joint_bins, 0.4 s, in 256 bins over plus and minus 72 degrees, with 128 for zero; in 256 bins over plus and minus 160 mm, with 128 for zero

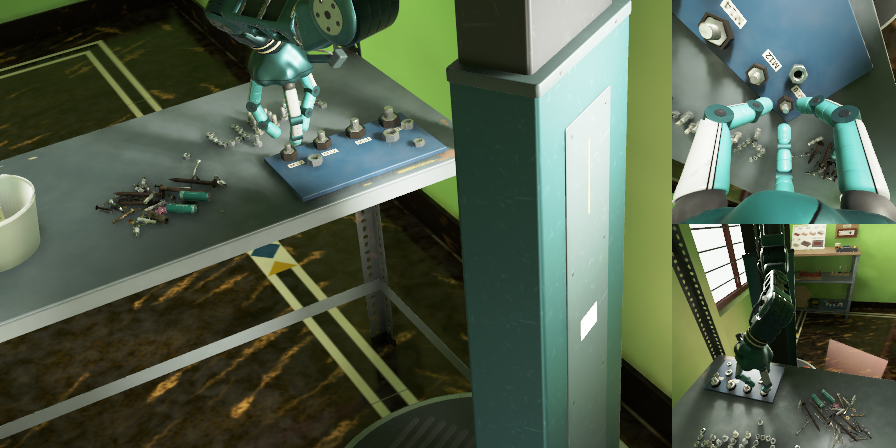R joints 11 5 80 -40 -84 -89, 385 -133 760, 0 0 -100, 14 99 0, 33, tips 0 -25 152, 21 12 153, -21 12 152. Torso joints 752. Base. Camera -648 1034 1566, 54 -65 -54, -81 -57 -12

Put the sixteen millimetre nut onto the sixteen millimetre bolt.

148 122 135 128 127 127 58 128 128 128 128 128 128 128 128 128 128 128 128 128
